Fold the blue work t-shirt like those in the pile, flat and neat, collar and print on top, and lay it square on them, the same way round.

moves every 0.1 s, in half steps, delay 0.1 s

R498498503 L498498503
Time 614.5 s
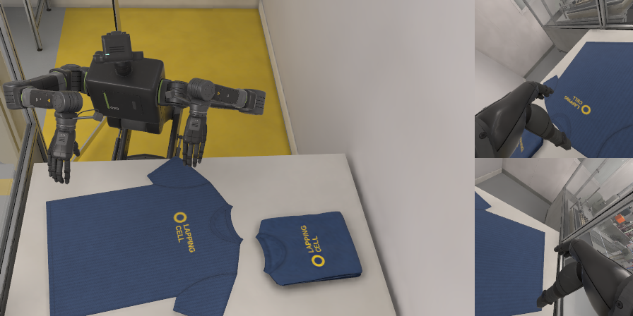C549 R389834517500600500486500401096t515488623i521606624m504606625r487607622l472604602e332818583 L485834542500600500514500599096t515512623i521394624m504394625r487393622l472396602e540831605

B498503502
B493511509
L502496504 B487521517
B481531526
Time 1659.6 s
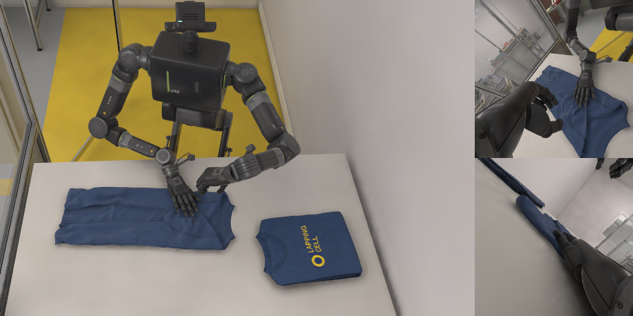C549 R482928547521588457539452421030t556604575i527644597m504654601r482645597l460623585e390892621 L506853516495600501595505468030t515476624i521431625m504430625r487430622l472429609e569844558

R499506502t500501500
R498508503m501498501r500500501
R498510503
Rm501498502
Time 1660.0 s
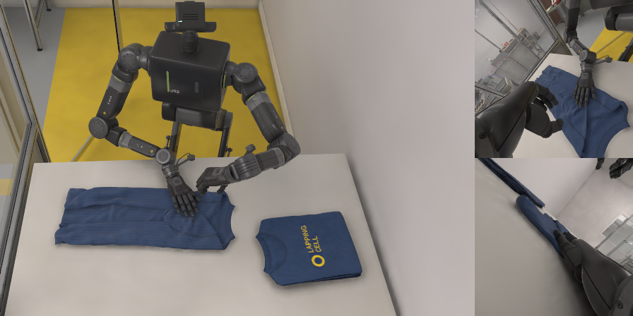C549 R482928547521588457539452422030t556604574i527644596m504654601r482646596l460623585e390893621 L506853516495600501595505468030t515476624i521431625m504430625r487430622l472429609e569844558

Ri499498502
hold
Rt500499501
Rm501498502
Ri500498502r500498501
Rm501498502l501499501
Ri500498503r500499500
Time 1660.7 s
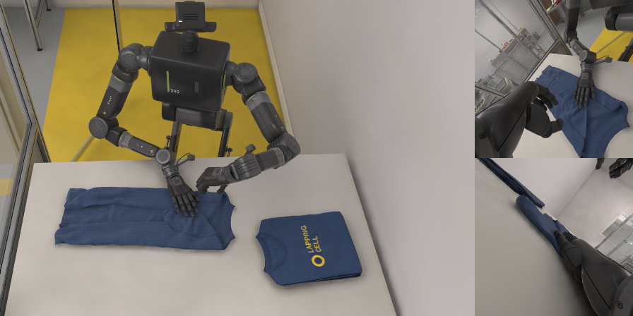C549 R482928547521588457539452422029t555604574i527643596m504653602r482645597l460623585e391893621 L506853516495600501595505468030t515476624i521431625m504430625r487430622l472429609e569844558

R496506502
R498498503503500502500l500499501 L503502500500498500500
R499488502505498504500r500499501 L505506496500496500500
R499472502505498504500 L510512493500494500500
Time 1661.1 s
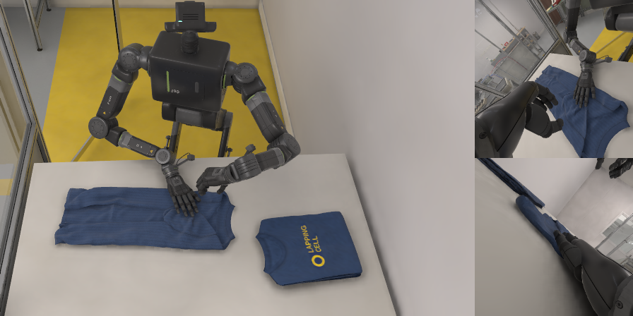C549 R482928547521588457539452421030t555604575i527643597m505653602r482645597l461623585e390892621 L507853516495600501595505468030t515476624i521431625m504430625r487430622l472429609e569844558

R499454502505498504500r500500501 L514516491500492500500
R500440503508496503500t500501500i500500499m500501500l499501499 L518522488500490500500
R502432501509494504500i500502498m499501499e485468452 L521524488500490500500
R502432504508490506500e484462447 L521524488500490500500
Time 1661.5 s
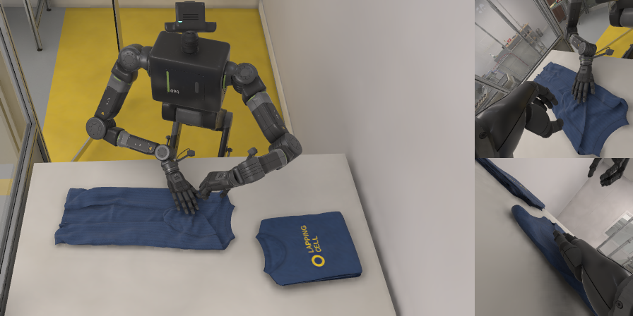C549 R482921547520590461541456420029t556603575i527641599m505653603r482645597l460622586e388889616 L510857513495600501596505473030t515476624i521431625m504430625r487430622l472429609e571845559

R505432506510486507500e487456443 L521524488500490500500
R511432513511480508500t501500500m500499500e488450442 L521524488500490500500
R516432519513476509500t500500499m500499500e493446438 L521524488500488500500
R518436526513474509500m500504495e497446439 L521524488500490500500
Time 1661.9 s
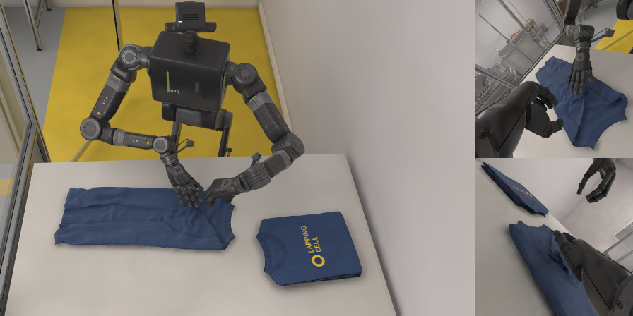C549 R483908548519593469551464422028t556604575i527644597m504649607r482645598l460623585e386881605 L514862511495600501598505480030t515476624i521431625m504430625r487430622l472429609e574847562

R522436531513474509500t500501500 L519524487500490500500
R526436536515474511500t498501501 L519522487500490500500
R529440538513476509500t500500501 L520522490500490500500
R527448537511478508500t499500500 L519522491500490500500
